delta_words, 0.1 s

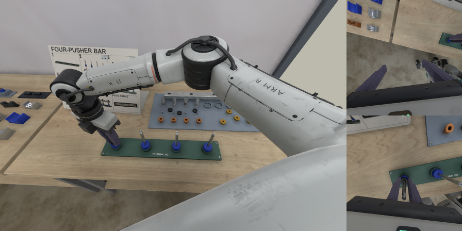R -234 434 235, 0 100 0, 93 0 -38, 25. L -526 223 74, 0 100 0, 94 0 34, 128. Base. Head -20 50. Camera 480, 0 77 64, 100 0 0

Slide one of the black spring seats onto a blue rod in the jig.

R right 0 tipaway 0 open 13 L right 0 B500500500 E501500
